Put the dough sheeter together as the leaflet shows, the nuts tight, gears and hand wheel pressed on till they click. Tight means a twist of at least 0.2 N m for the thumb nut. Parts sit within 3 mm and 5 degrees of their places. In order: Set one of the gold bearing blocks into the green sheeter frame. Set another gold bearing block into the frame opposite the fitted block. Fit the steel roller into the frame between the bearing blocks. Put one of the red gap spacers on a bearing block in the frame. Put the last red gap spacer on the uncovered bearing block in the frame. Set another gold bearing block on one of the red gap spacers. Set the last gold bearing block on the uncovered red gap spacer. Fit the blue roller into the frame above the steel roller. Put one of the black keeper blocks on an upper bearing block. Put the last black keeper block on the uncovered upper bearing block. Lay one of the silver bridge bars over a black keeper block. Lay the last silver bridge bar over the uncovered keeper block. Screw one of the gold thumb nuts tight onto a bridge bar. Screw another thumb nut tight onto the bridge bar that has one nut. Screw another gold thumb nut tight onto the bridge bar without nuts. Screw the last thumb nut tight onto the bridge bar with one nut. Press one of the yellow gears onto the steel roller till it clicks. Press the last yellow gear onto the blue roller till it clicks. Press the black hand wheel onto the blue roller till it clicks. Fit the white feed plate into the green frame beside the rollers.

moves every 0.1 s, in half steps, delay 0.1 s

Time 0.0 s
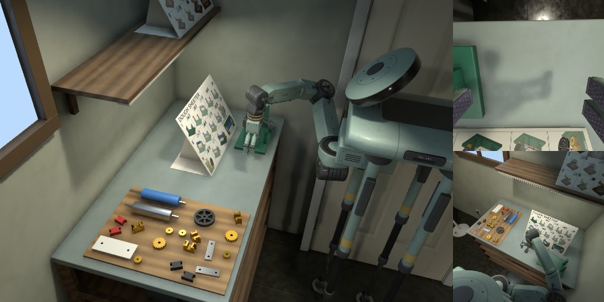C539 R533749570500600500471500404120e608707616

hold
R496488488497502501500
R490472472493502502500
R484452453488504504500
R477434436484506505500
R477422425479506506500e451488490
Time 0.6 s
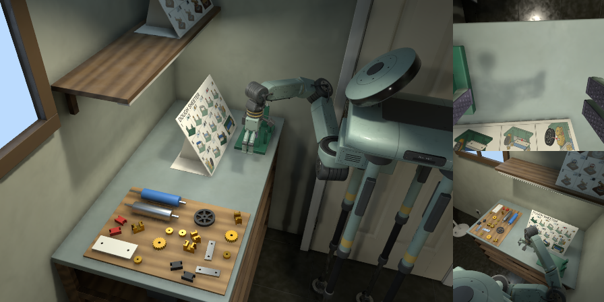C539 R531742562498600494469493405120e605706615

R480420420477504505500e444498492
R490422421478502503500
R501420420477502501500
R511418422475500498500e449498487
R516418421476498496500e448498485
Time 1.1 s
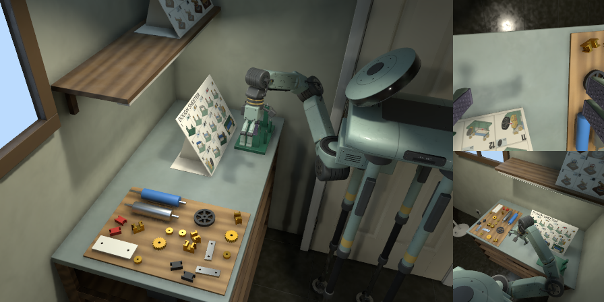C539 R528720541495596474466474410120e594701611

R525420426477496494500
R537418428477494492500e458492482
R545418433476492490500e451500484
R551418437477490488500e460492480
R558422446477488486500e458496480
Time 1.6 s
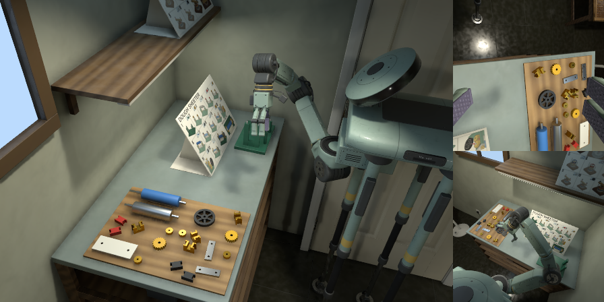C539 R538698522503589454468458415120e581699606

R568422453480484485500e454502479
R573424463480482483500e467496479
R579424471481480481500e473490479
R584426482484478480500e459500476
R590428494486474479500e459500476
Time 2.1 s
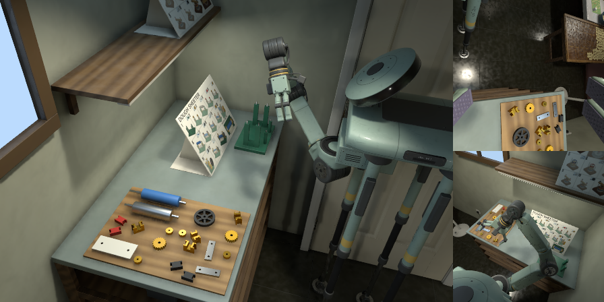C539 R557677512524578442474448419120e572697600

R589434511490472478500
R592438522493470477500e466500476
R587444535495468477500e458508473
R581450548496466480500e449512468
R573458560500464481500e451512469
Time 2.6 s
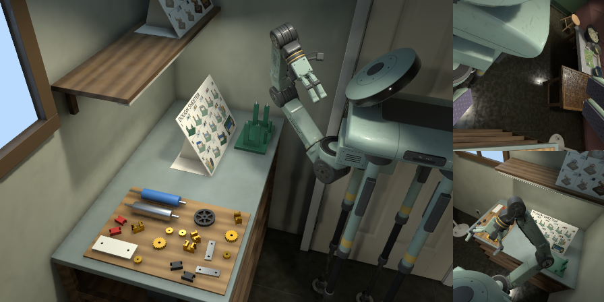C539 R581660517553567447485446417120e563697593

R565464572504462482500e449512464
R552474578505462485500e447516461
R543480586506460487500e444520454
R531488590507460492500e444520448
R517494594508460494500e440520438
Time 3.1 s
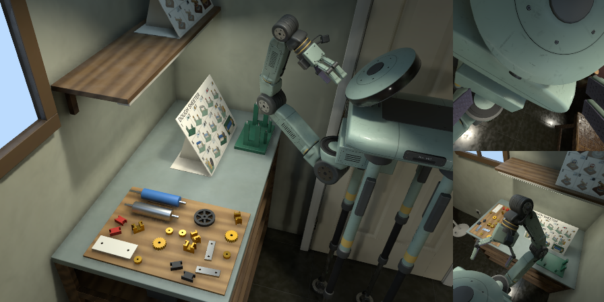C539 R596652538575560471508450414120e550701584

R502502595509460497500e441520430
R491508596511460499500e445520425
R479516594512462502500e446518408
R467524594511462506500e449516393
R451532589509460509500e457512387
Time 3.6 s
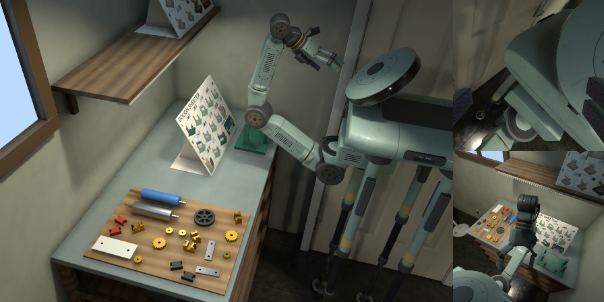C539 R593654566579561507540458419120e533706559

R441536582509462511500e471508398
R432540572508464513500e480508403
R417548565507462517500e487506401
R409554552504464518500e492504405
R406558541502468520500e497506413
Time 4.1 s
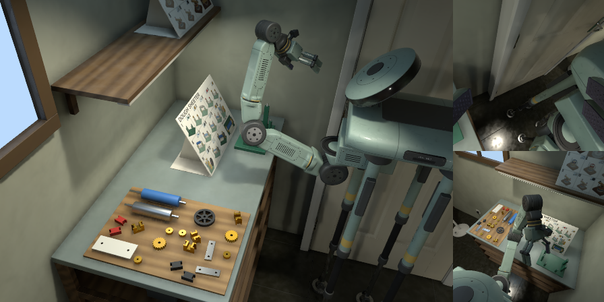C539 R576664583565569532567468433120e529708538

R404560529499470521500e502506418
R401562518497472522500e507502422
R404562504493474521500e512500426
R406562496493476521500e517498423
R406564486491478522500e525492420
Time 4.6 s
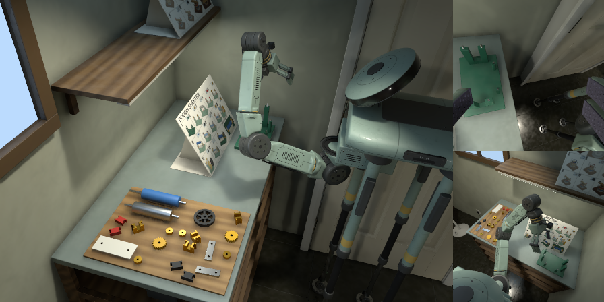C539 R550680588542580543586480453120e530709517

R410564472489482520500e530488422
R413564465487482519500e528494434
R414564461485484518500e528496440
R417564451484484518500e530496442
R425564441484486516500e526502447
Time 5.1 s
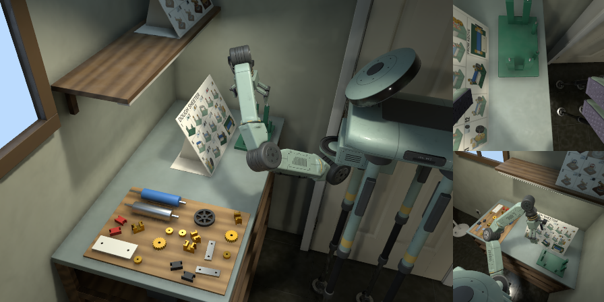C539 R526698579521590539595491469120e537708499

R432564433482488515500e532498447
R433564429481490513500e528500453
R439562425479490512500e527504456
R442564422479492512500e533496456
R451560418480492510500e535498457
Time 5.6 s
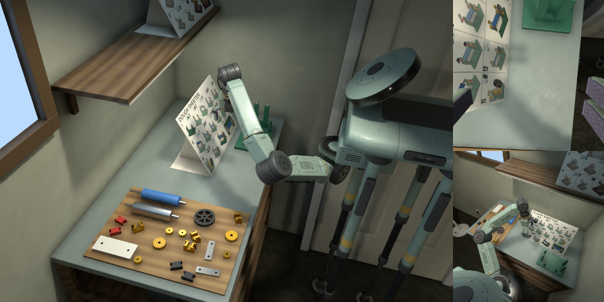C539 R509715561507597525598498480120e544709486

R460558411479494508500e528508459
R468558407477496505500e536500461
R469558410478496503500e542490463
R474548420482496504500e530496472
R479538436486498504500
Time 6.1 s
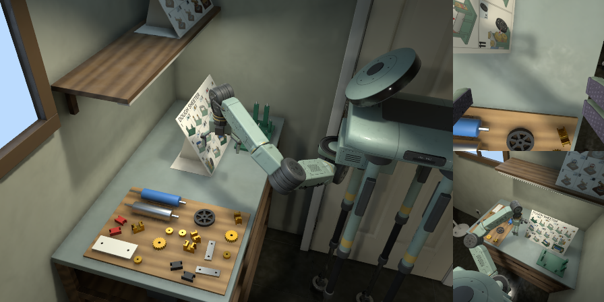C539 R499732535501600505599500485120e555708473

R486526460491498503500
hold
hold
R500500500498500499500
R500500500
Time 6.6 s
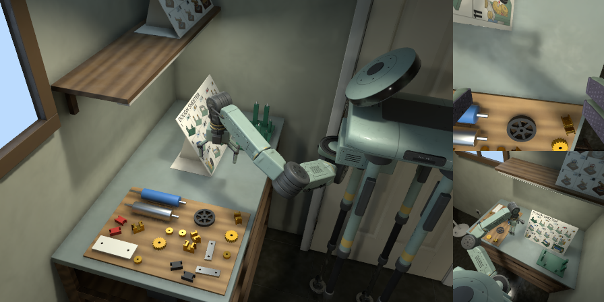C539 R497735530500600500599500486120e557709472

B501500501
B506500509
B514500523
B524501538
B533502551
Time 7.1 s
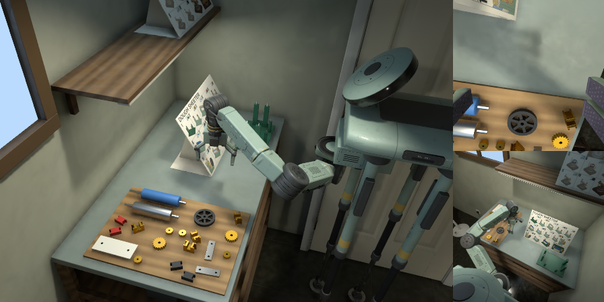C539 R492735521500600500600500492120e554709467

B540503562
B543503567
B545503570
B543502567
B539502562
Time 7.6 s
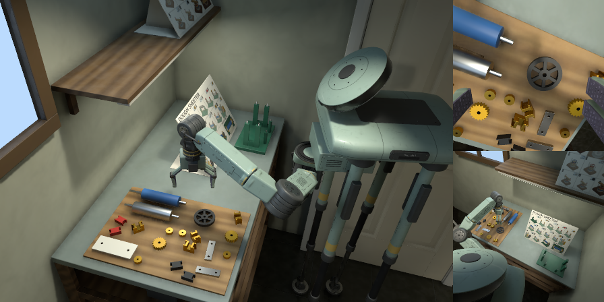C539 R475735487500600500599500514120e548709450

B534502554
B527502543
B518501528
B507500512
hold
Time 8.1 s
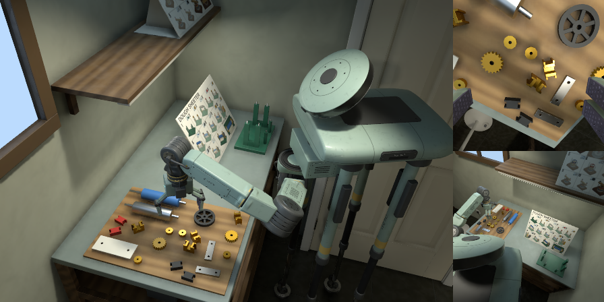C539 R467735460500600500596500529120e546709433

hold
hold
hold
hold
R508514501500494500460
R516532501500488500460
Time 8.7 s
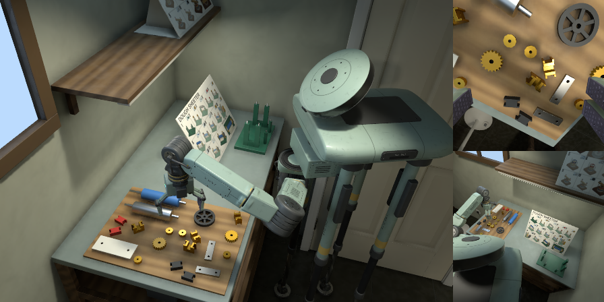C539 R468735460500600500596500529120e546709433

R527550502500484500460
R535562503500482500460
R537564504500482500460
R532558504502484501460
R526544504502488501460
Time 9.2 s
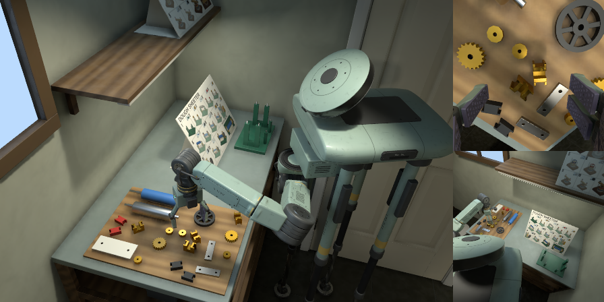C539 R475748461500600499590500543087e555715429

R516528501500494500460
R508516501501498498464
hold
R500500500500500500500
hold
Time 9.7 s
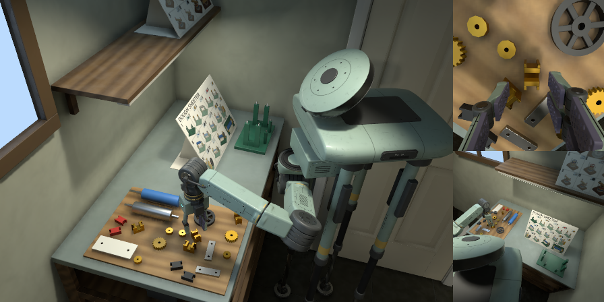C539 R479755461500600500588500548041e559718427

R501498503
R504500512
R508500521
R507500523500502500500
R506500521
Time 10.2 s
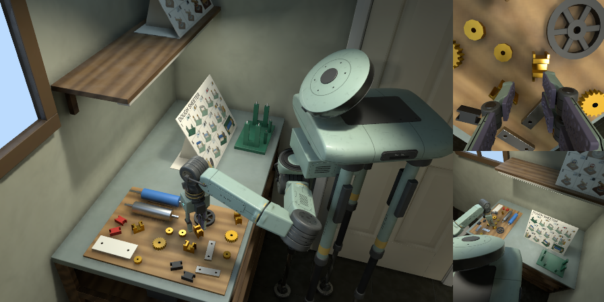C539 R480755464500600500588500548033e559718427

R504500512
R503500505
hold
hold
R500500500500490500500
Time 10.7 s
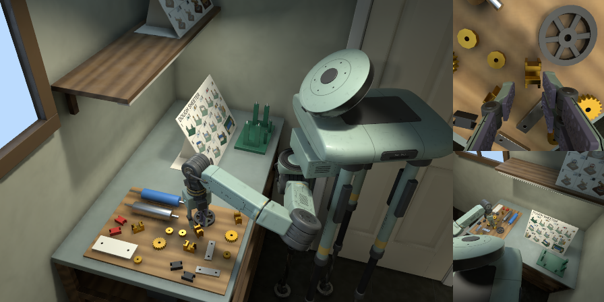C539 R481755467500600500588500547033e559717427

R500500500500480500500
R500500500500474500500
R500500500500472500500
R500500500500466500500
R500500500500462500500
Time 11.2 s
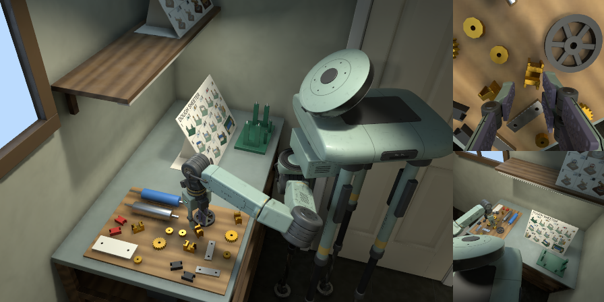C539 R481755467500600500577500564033e560715428

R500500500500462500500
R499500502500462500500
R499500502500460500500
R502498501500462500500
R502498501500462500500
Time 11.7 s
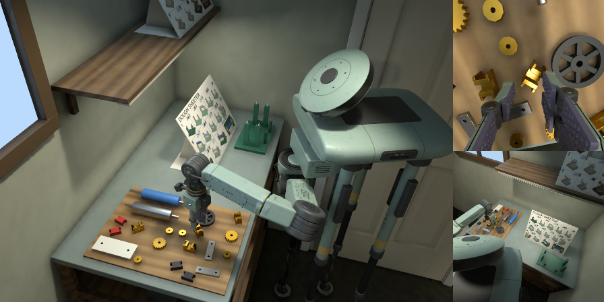C539 R481755467500600500548500587033e561710430

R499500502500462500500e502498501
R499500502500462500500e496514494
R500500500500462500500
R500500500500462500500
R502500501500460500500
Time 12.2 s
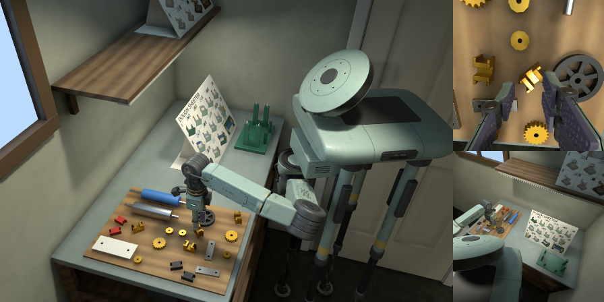C539 R481755467500600500515500599033e562710430

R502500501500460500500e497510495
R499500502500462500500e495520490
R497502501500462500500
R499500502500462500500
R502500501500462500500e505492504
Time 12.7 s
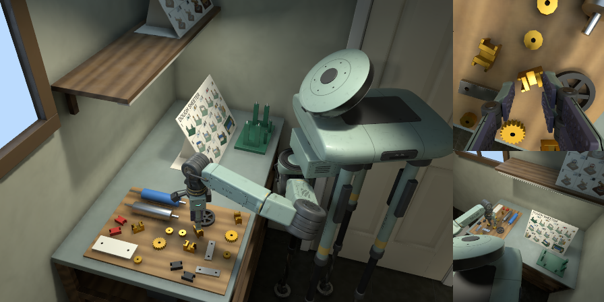C539 R481755467500600500479500598033e562709430

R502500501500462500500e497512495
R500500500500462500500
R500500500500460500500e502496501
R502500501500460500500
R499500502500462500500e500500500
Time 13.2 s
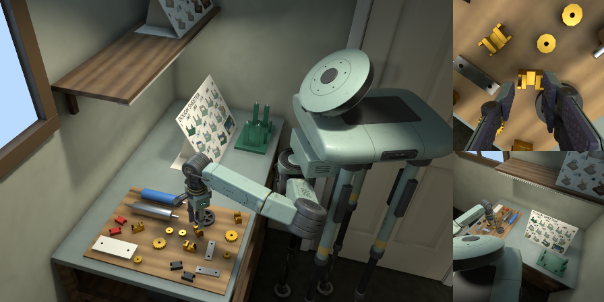C539 R481755468500600500445500584033e562709430

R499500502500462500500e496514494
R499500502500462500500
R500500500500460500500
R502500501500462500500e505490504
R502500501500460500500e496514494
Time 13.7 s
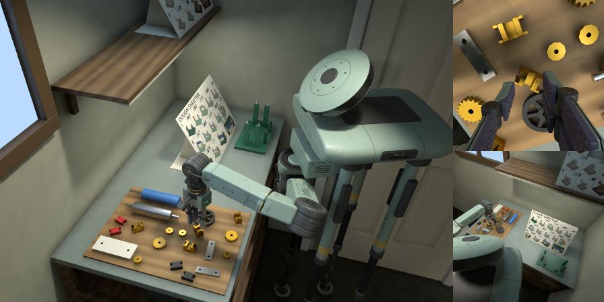C539 R481755468500600500419500559033e562708431

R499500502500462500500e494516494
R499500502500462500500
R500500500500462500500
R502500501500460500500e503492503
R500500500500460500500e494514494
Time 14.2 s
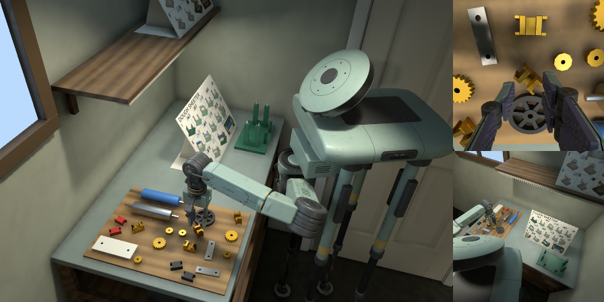C539 R481755468500600500404500526033e562708431

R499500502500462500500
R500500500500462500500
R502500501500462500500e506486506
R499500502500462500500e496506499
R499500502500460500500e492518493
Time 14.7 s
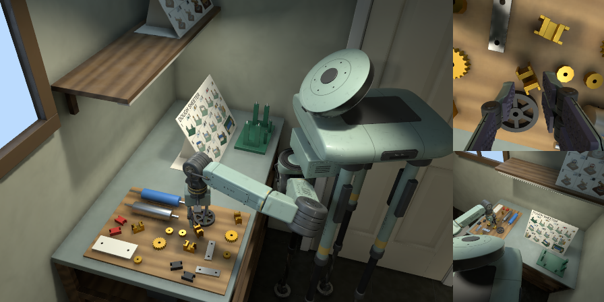C539 R482755468500600500400500491033e563708431

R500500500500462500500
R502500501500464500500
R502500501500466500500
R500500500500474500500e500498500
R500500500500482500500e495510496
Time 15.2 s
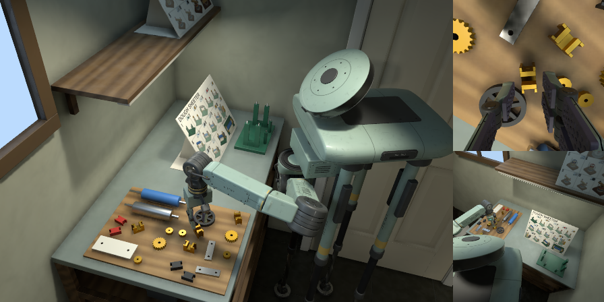C539 R482755468500600500410500457033e563707431

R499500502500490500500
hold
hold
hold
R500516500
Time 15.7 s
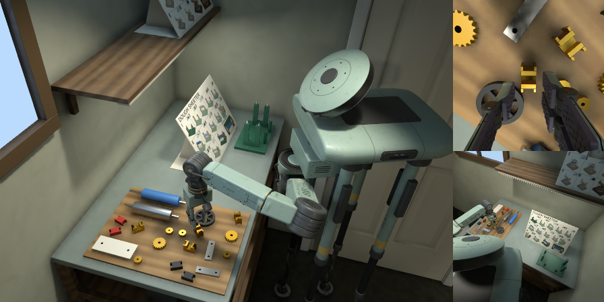C539 R482755469500600500412500453033e562708431

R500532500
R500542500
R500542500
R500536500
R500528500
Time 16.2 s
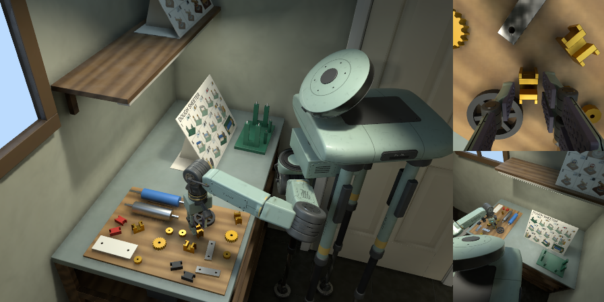C539 R481764469500600500412500453033e562711429

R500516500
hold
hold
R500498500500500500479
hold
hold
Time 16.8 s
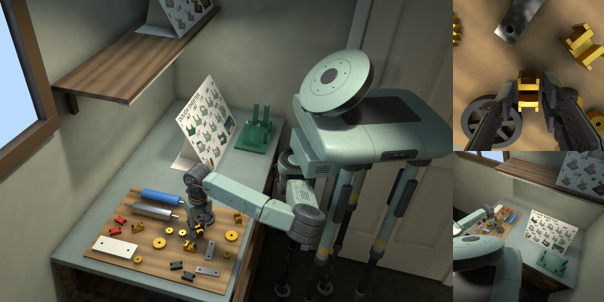C539 R481767469500600500412500453032e562713429

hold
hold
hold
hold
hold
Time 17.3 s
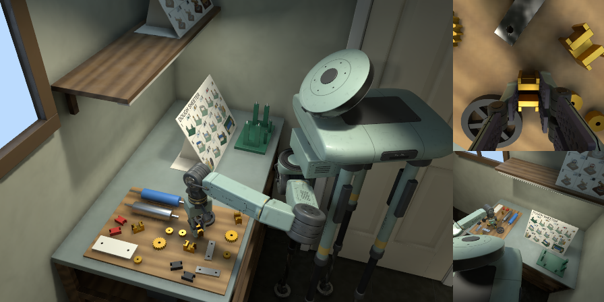C539 R481767469500600500412500453023e562713429

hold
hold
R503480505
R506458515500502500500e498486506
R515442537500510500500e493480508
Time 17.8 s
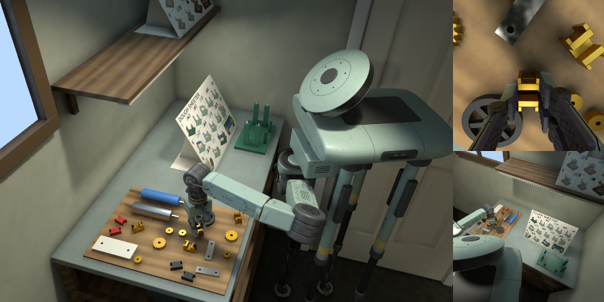C539 R482766469500600500412500453022e562712429

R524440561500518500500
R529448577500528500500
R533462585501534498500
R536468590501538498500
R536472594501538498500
